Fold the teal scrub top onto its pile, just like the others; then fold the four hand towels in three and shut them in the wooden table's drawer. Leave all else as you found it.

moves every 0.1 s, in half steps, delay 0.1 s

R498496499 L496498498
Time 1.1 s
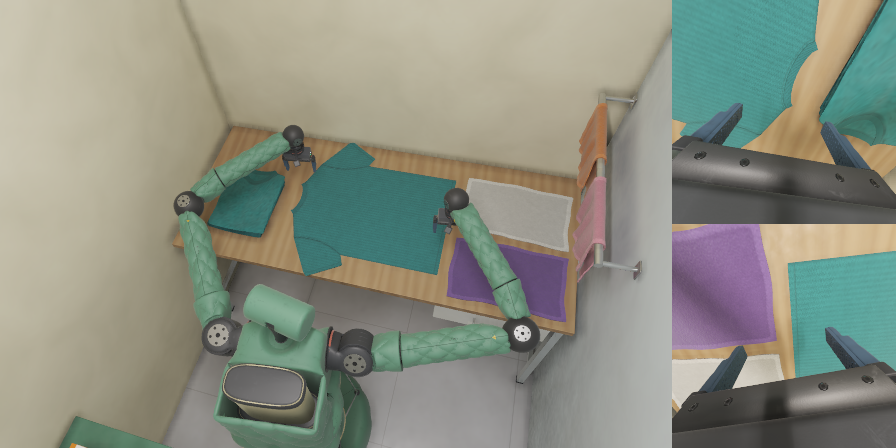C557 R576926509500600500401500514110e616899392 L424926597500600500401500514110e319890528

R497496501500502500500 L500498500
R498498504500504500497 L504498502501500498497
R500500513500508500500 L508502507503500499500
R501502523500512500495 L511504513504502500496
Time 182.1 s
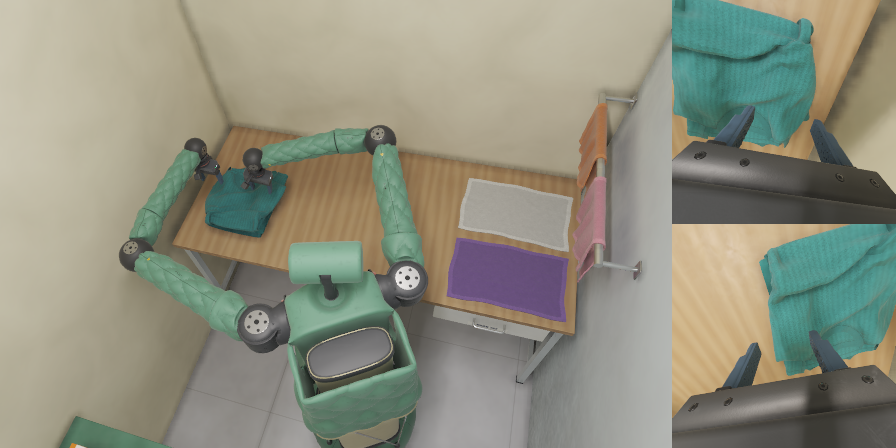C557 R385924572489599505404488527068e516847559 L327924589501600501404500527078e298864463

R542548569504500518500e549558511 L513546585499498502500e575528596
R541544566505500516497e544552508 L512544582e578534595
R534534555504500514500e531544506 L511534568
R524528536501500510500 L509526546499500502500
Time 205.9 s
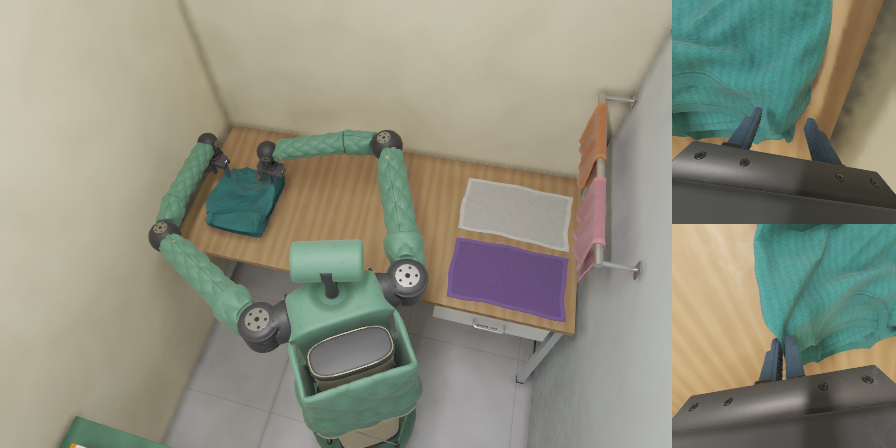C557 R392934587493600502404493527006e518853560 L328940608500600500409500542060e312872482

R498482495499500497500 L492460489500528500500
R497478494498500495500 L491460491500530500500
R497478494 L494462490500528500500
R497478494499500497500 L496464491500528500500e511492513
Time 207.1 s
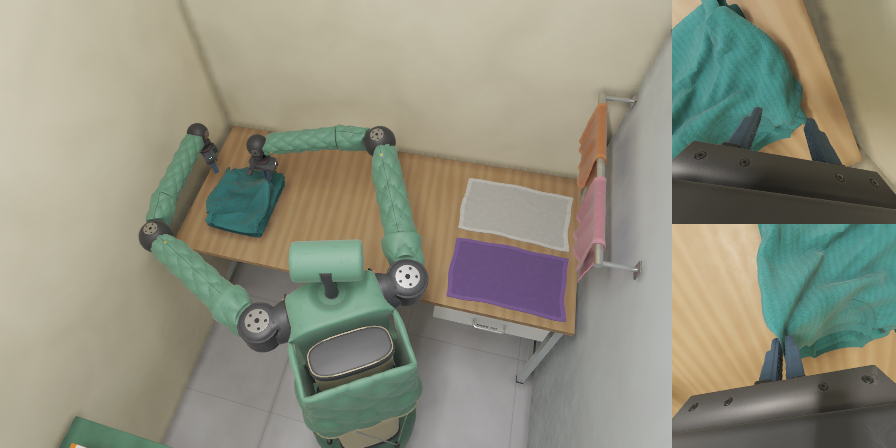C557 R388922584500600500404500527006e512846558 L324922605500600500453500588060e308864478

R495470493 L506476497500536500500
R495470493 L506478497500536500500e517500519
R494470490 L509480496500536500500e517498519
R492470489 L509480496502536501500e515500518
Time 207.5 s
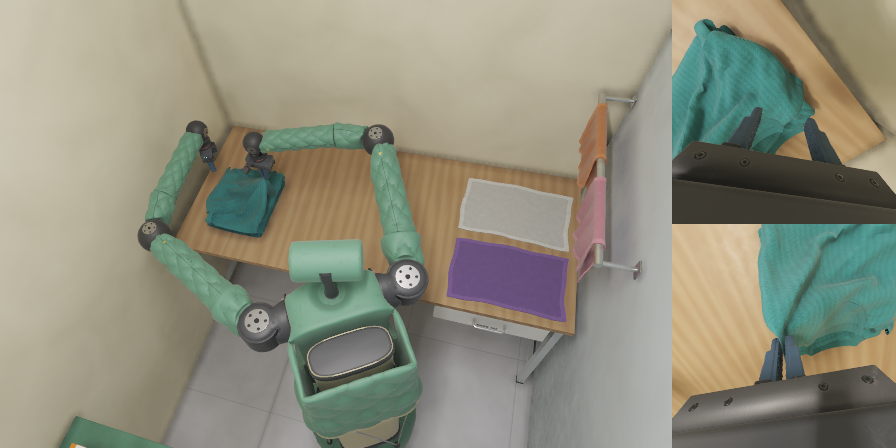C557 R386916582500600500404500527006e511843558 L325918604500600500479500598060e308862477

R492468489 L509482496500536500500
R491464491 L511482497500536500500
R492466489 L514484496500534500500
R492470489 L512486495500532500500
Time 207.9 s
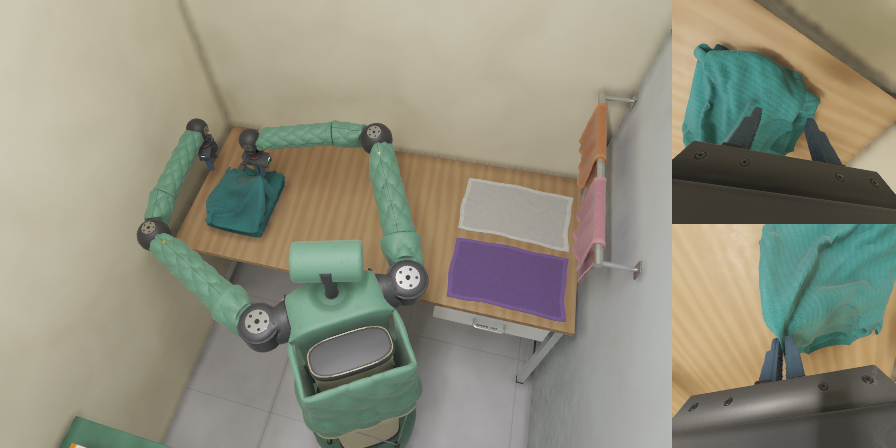C557 R384909580500600500404500528006e509840557 L327915604500600500506500600060e308861477

R494470490 L512488495500528500500
R495474493 L511492497500522500500
R497478494 L510494499500518500500
R500486496 L508494498500512500500
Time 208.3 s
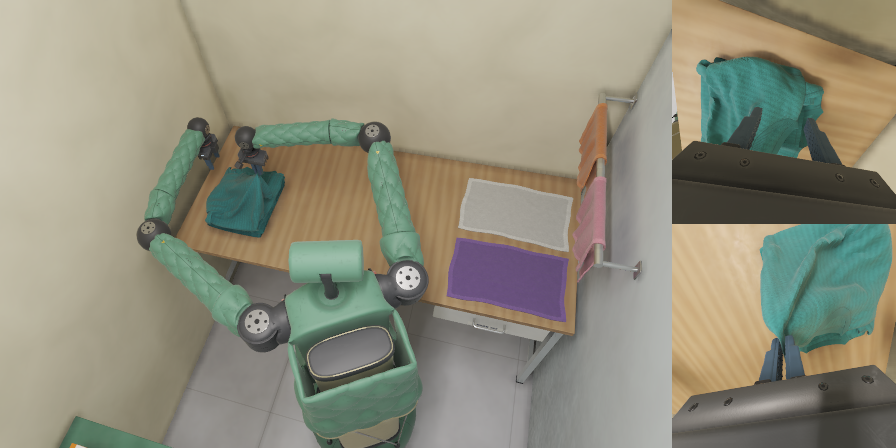C557 R382905579500600500404500527006e508838556 L329914604500600500524500597060e308861477

R502490496 L506494497500508500500e515504518
Le515504518
hold
hold
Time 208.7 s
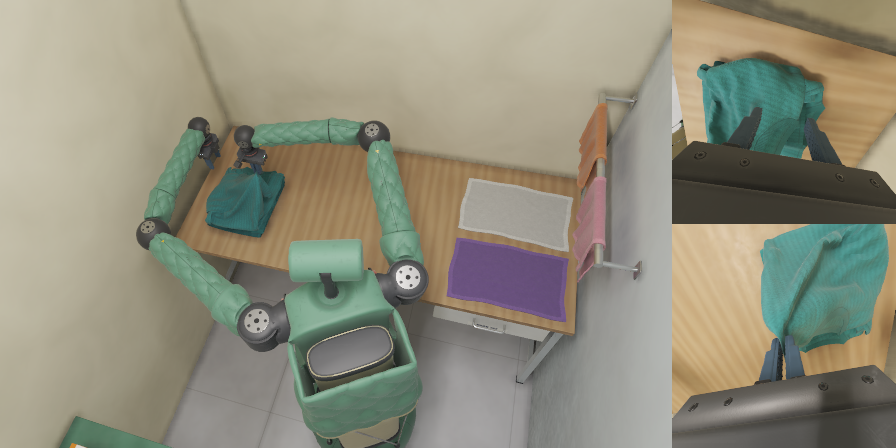C557 R382904578500600500404500527006e507837556 L329914603500600500527500596060e308860477

hold
hold
hold
hold
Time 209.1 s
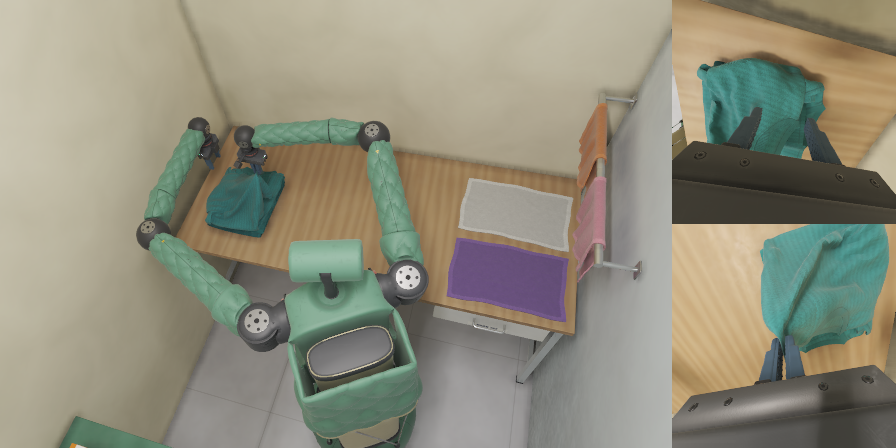C557 R382904579500600500404500527006e507837556 L329914603500600500527500596060e308860477

hold
hold
hold
hold
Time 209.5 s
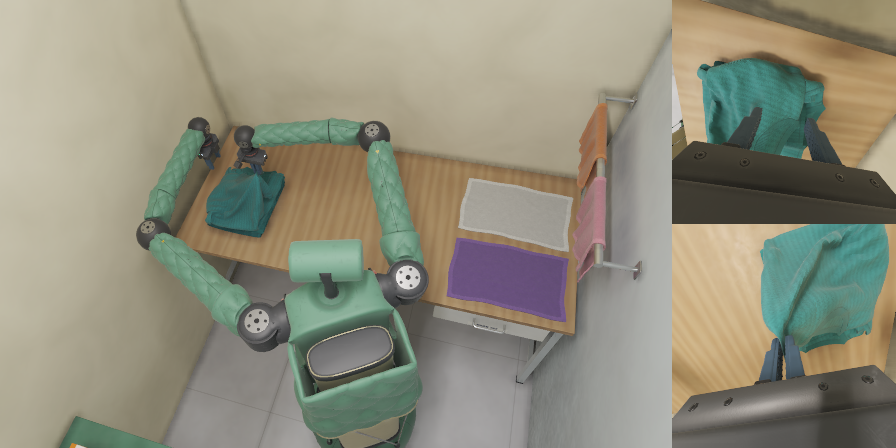C557 R382904579500600500404500527006e507837556 L329914603500600500527500596060e308860477

hold
hold
hold
hold
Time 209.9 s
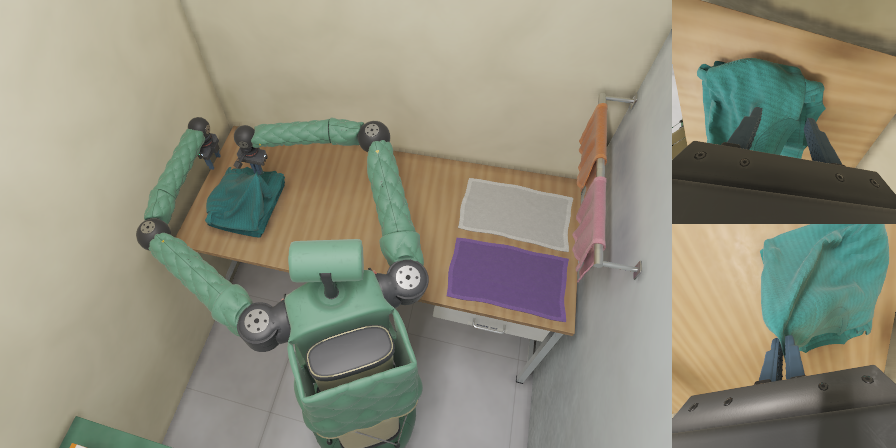C557 R382904579500600500404500527006e507837556 L329914603500600500527500596060e308860477

hold
L503498499
L506502501499500502500
L511506506496500503500
L516514513489500503500
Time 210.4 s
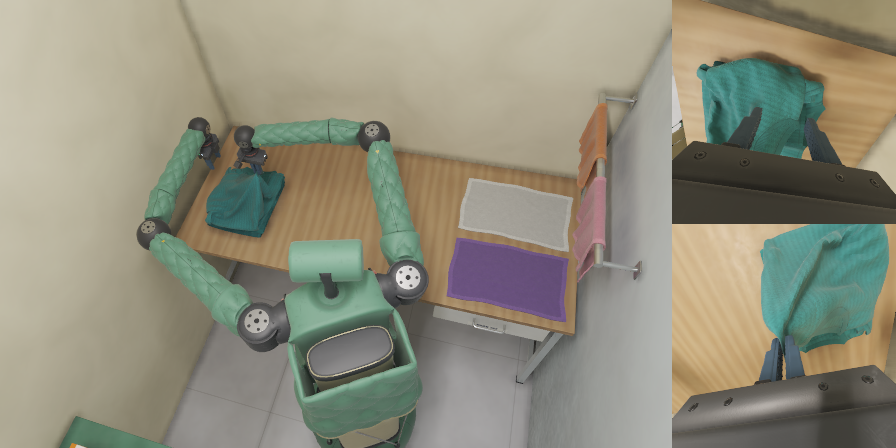C557 R382904578500600500404500527006e508837556 L330914604500600499527501596060e309860479

L522524521484500505497
L530534528480500507500
L532542533475500509497
L532544533471500511500
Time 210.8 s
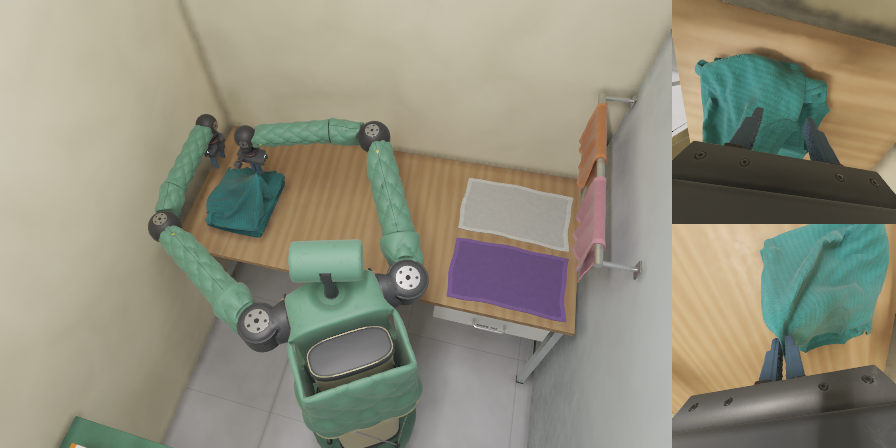C557 R382904579500600500404500528006e508837556 L334921610496599486527515595053e323863493

L532544529469500510500
L529540518469500510500
L523536508469500510496
L517528498475500509500
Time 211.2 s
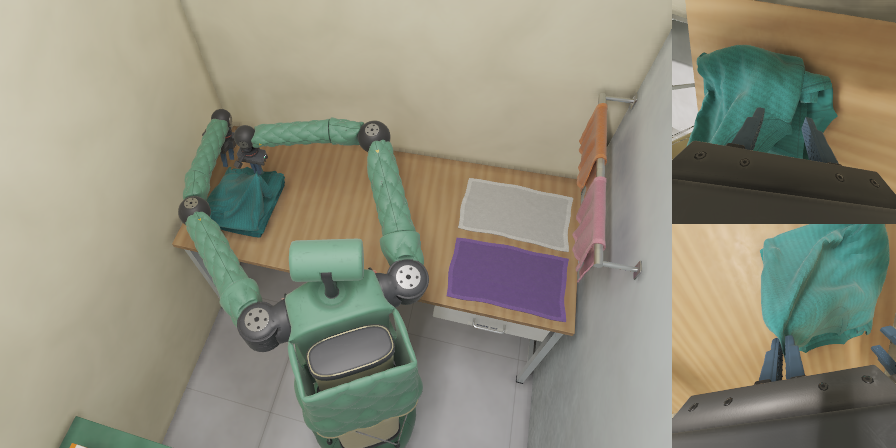C557 R382904579500600500404500527006e507837556 L340932616490592463525539589049e348870510

R502496496 L511524488480500507500
L507524483
L506524481
L500522479499500502500
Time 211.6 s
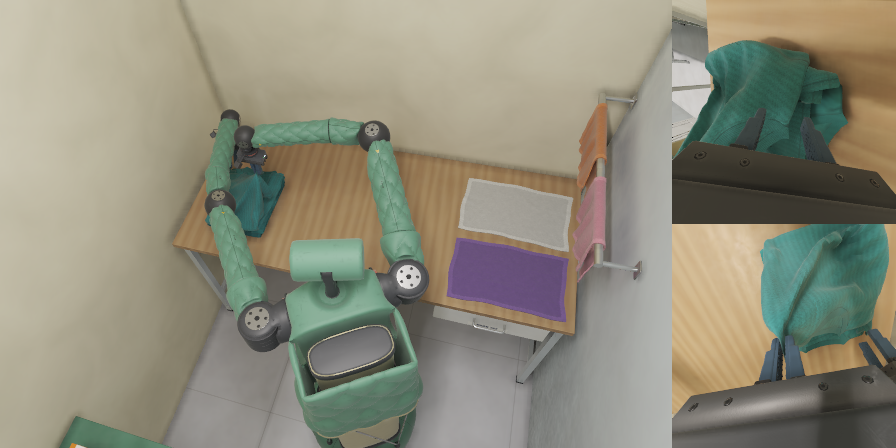C557 R382904578500600500404500527006e507837556 L341939616487587452523550583049e357874514

L503520481
L505518482
L502516483
L502516483
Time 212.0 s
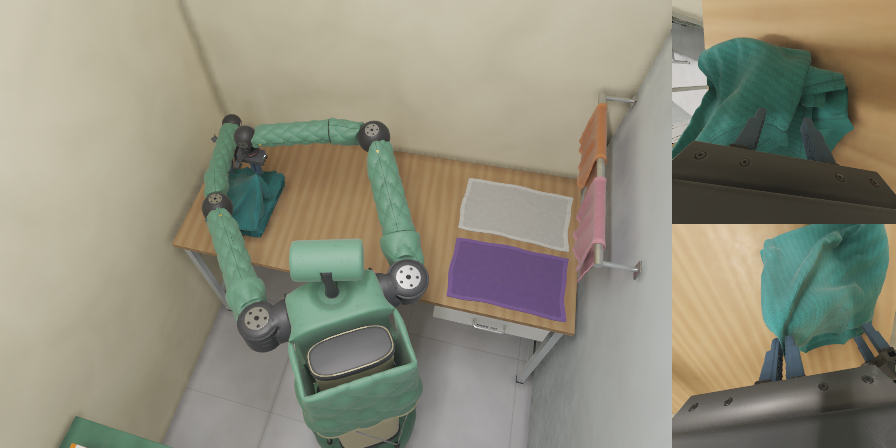C557 R382904578500600500404500528006e507837556 L342943614486586451523551583049e355877513

L502514483
L502514483
L503512486e538518514
Re487514500 L500510487e540516515
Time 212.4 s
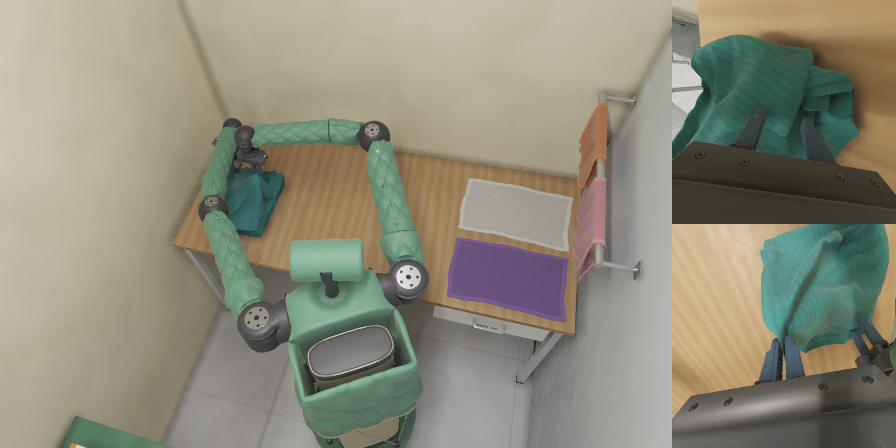C557 R382904578500600500404500527006e507837556 L341947611487586451523551583049e351878511

L501506489
L501506489
L502510488
L501506489
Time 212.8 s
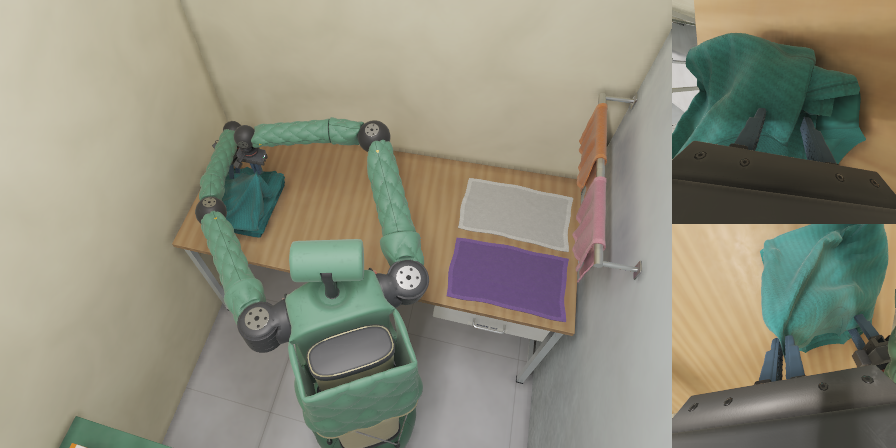C557 R382904578500600500404500527006e507837556 L341949610487586451523550583049e349878510

hold
L501500494
hold
hold
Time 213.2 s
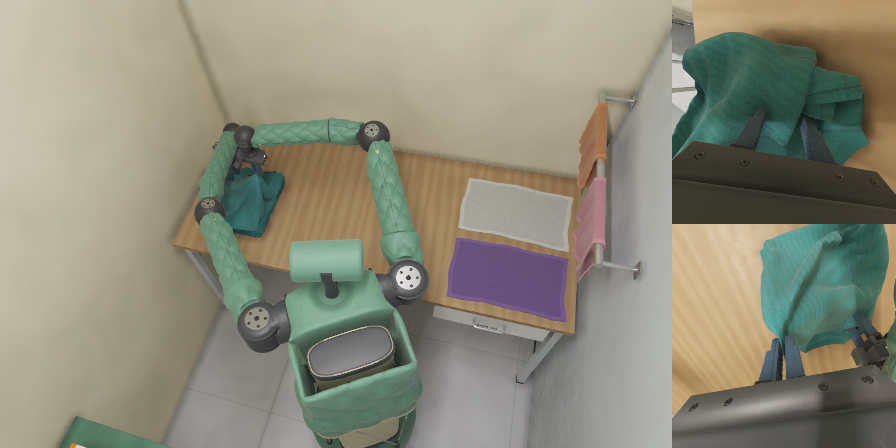C557 R382904578500600500404500527006e507837556 L340950610487586451523551583049e348879510

L504496493
hold
hold
hold
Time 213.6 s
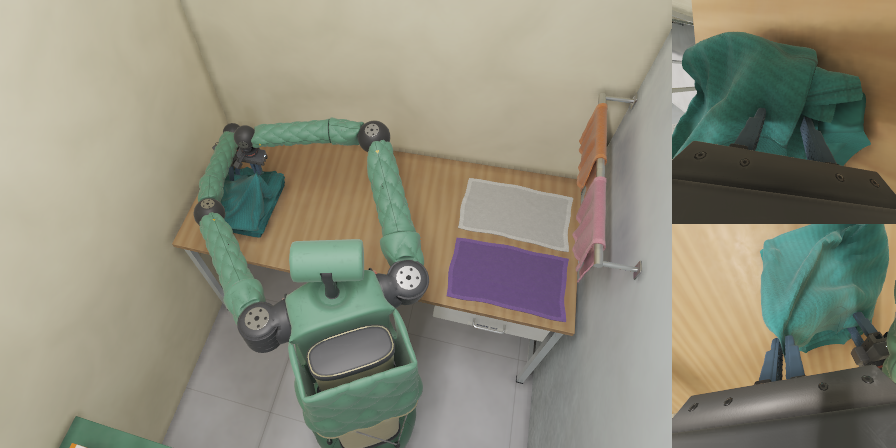C557 R382904578500600500404500527006e507837556 L341950609487586451523551583049e348878510

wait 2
L503496495502500501491
L504494493502500501490
L502492492500500500490
L504492493500500500490
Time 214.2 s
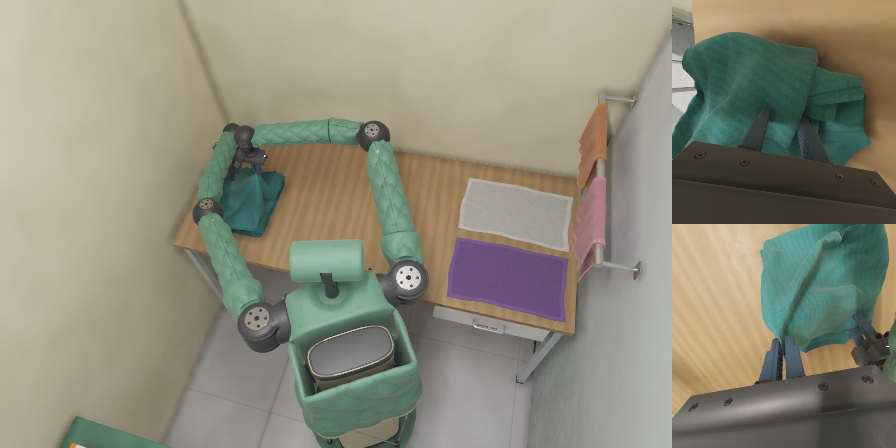C557 R382904578500600500404500527006e507837556 L340950609486587452523550583029e347878509

L504492493
L504492493500500500490
L504492493500500500490
L504492493500500500493
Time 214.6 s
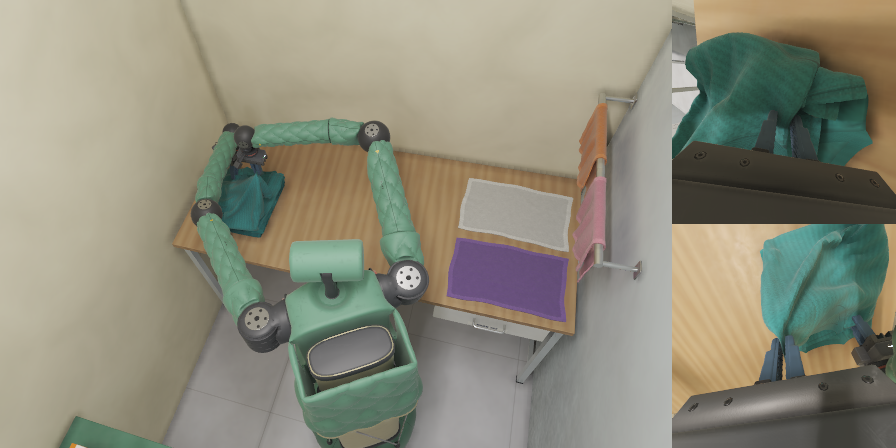C557 R382904578500600500404500527006e507837556 L341949608486587452523550583020e345877508

L502492492
L502492492500500500495
L504492493
L504492493500500500495
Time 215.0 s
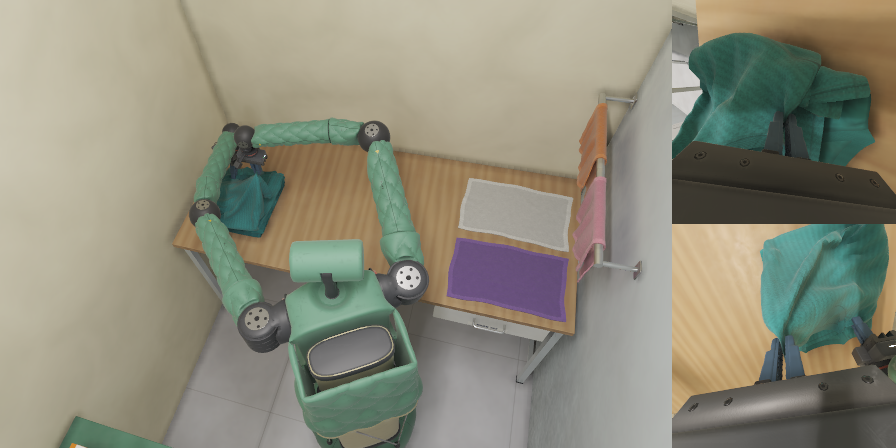C557 R382904578500600500404500527006e507837556 L341948608487587452523550583002e344877508

L502492492
hold
L503494495
hold
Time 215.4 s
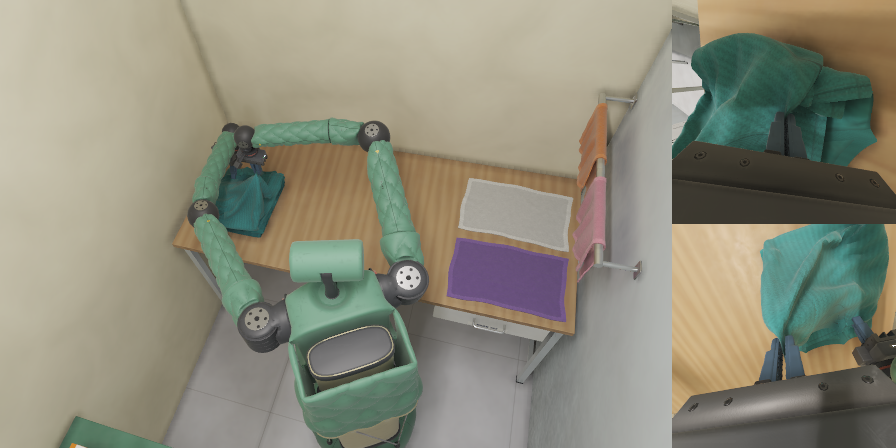C557 R382904578500600500404500527006e507837556 L341947607487587452523550583002e343876507

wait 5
R502494496 L503494495
R503494495 L501490494502500501500
R505492491 L499482490503500499500
R504488489 L496476486505500498500
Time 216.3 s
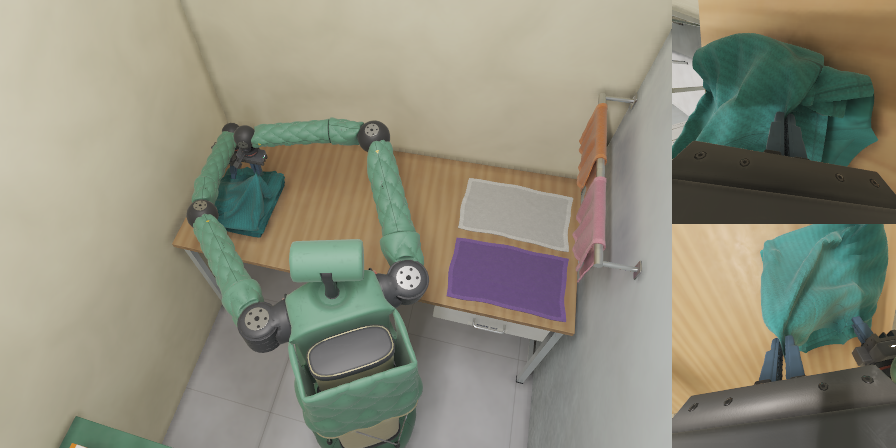C557 R382904578500600500404500527006e507836556 L341946607486587453523549584002e341875505

R504484484 L493468483507500499500
R505482482 L491460479508500498500
R507480479 L491454475509500496500
R508478477 L492448473509500496500e474480481
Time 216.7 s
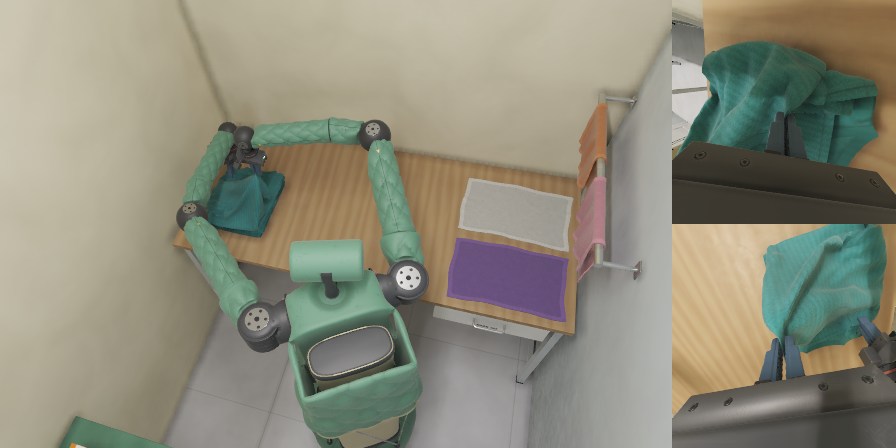C557 R383901575500600500404500528006e509834555 L339940603488590458524544586002e330871498

R506474476 L490440472512500495500
R508470473 L488432468514498496500
R509466471 L485424465516498495500
R511462472 L488418464517500493500
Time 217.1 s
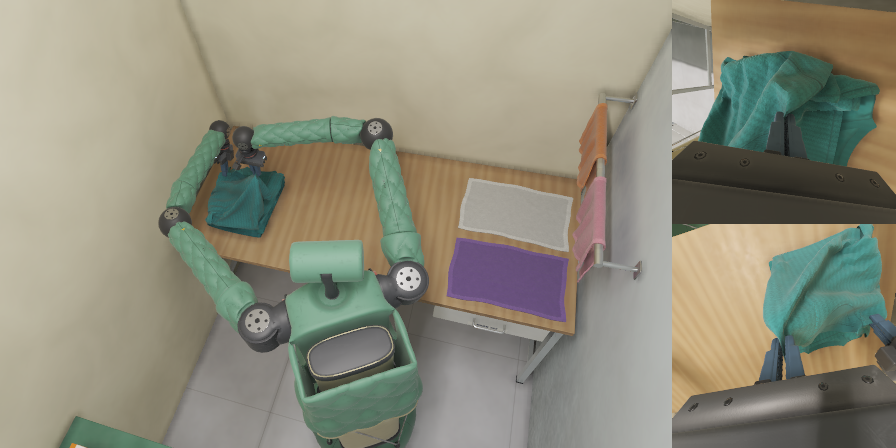C557 R384896570500600500404500528006e511831554 L336927597490594467525535590002e317863487

R511458472 L489414462517500493500e460474457
R514454474 L489410462519500494500e460468456
R516452475 L491406466522500494500e464472457
R517452477 L493406467520500493500e468478458
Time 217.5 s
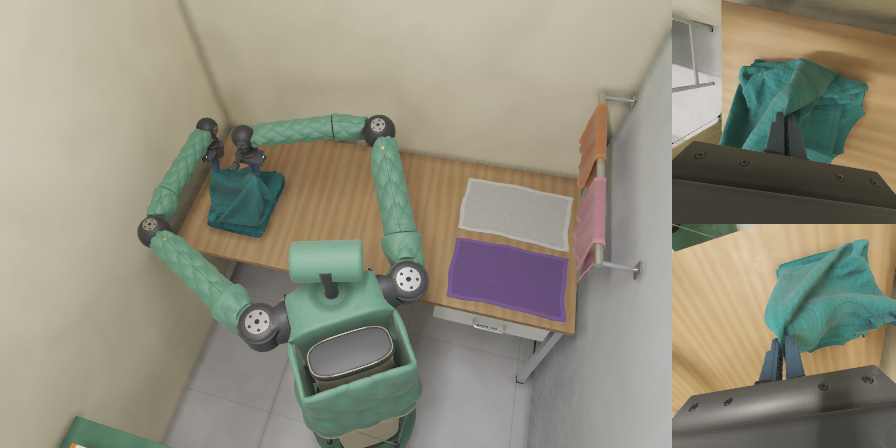C557 R386886563500600500404500527006e514826553 L332906588495598483527518595002e306855473

R516448484 L496406470520500493500e475478463
R518448487 L497406476519500494500
R518448492502498501500 L500408479519498494500
R518446496505498503500 L501410482518496496500
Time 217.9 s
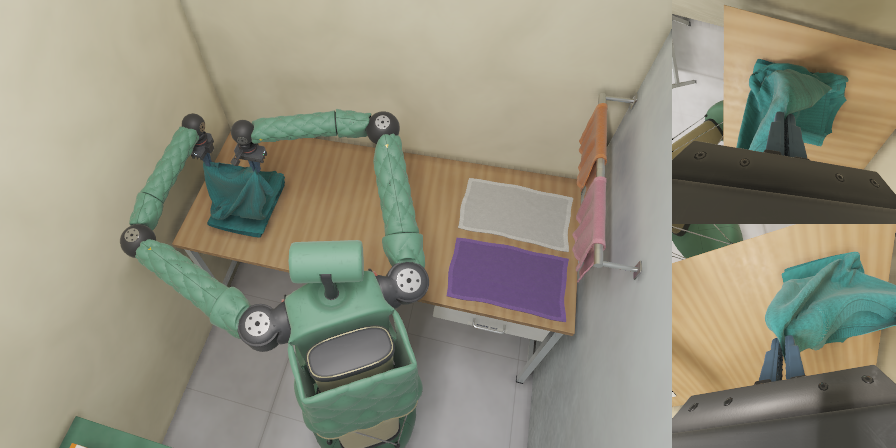C557 R389877561500600500404500527006e517821552 L331889583498600496527505596002e299849462

R518442501509498505500e511478492 L502406483517494498500e493476483
R520438504511498506500e514476492 L507404483514494499500e498470487
R521434507512496507500e515480493 L509404484514492499500e501472494
R522432510512496507500e515482493 L510402485514492499500e503474495
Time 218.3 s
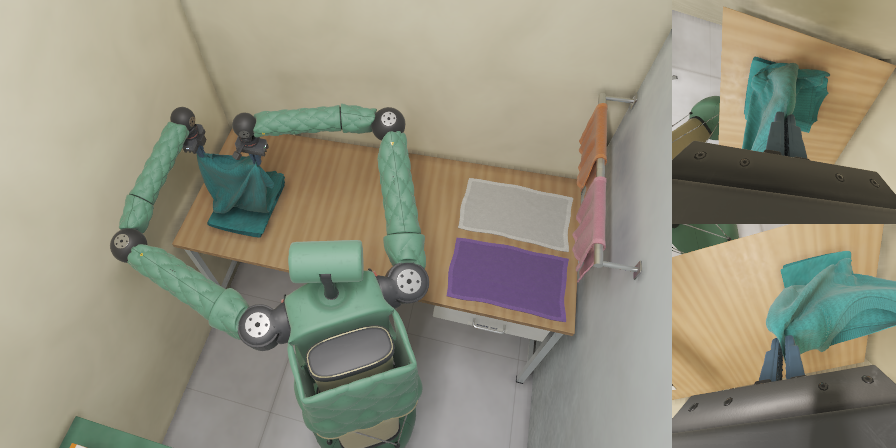C557 R393865562496600507403494525006e523814550 L332869580500600508523492597002e296842456

R522430514511496508500e516482491 L512404486514492499500e505474498
R521430516511496508500 L514406487516490500500e505476498
R522426519512496507500 L517406489516490500500e508474502
R524428518512496507500 L520408488514492499500e510474503
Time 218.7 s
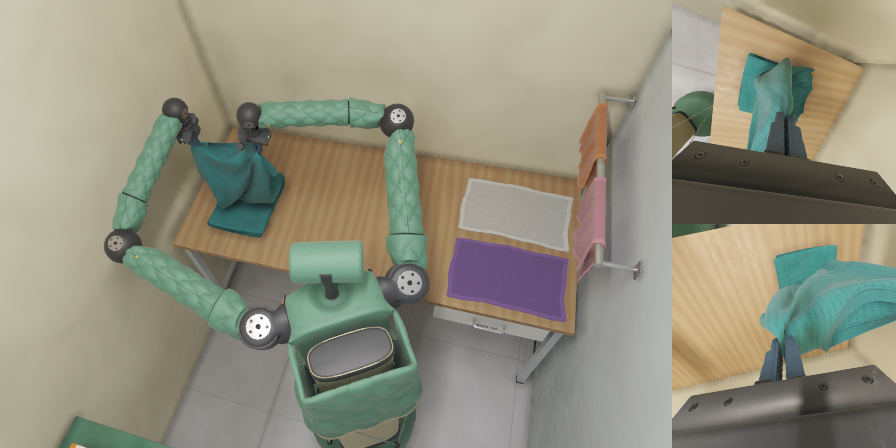C557 R397848566489598517403486521006e529807546 L334846577499598521515480597002e296835453

R524430518514496508500 L520414488513492500500e511476506
R525430521514496508500 L522414489513492500500e511474504
R528432520512498507500 L522422489514492499500
R528434520512496507500 L521426491514490499500
